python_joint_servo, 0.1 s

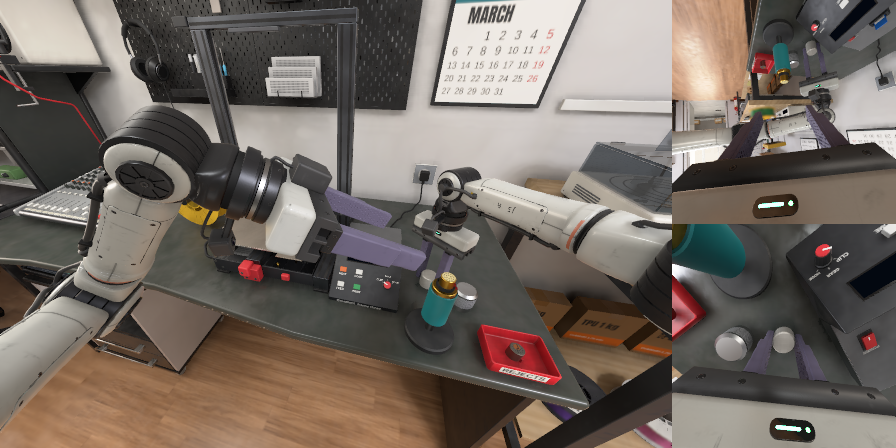R joints 92 11 -99 47 -83 85 -102, 613 -122 761, 0 0 -100, 68 73 0, 38. L joints 61 34 -31 132 76 -79 19, 411 -2 1020, 40 -78 -48, 89 45 0, 80. Torso joints 212. Base. Camera 157 20 1201, 81 19 -55, 22 -97 0
right.servo_j([1.602, 0.187, -1.725, 0.813, -1.444, 1.488, -1.773])
right.gripper.move(0.038)
left.servo_j([1.071, 0.595, -0.544, 2.311, 1.328, -1.370, 0.323])
left.gripper.move(0.080)
torso.move(0.212)
base.move(0.000, 0.000, 0.000)

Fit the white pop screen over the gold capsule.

right.servo_j([1.692, 0.223, -1.739, 0.899, -1.389, 1.536, -1.773])
right.gripper.move(0.034)
left.servo_j([1.073, 0.594, -0.544, 2.310, 1.329, -1.371, 0.324])
